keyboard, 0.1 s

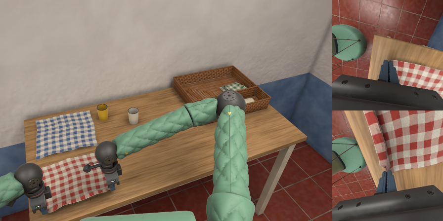R -191 981 693, 1 100 -2, -38 2 93, 2. L -437 981 580, 1 100 -1, -41 2 91, 2. Base. Camera 1019, 2 63 78, 100 -4 0

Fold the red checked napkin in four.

R> a2 r9 w4 x1 L> a2 r9 w5 k1 x2
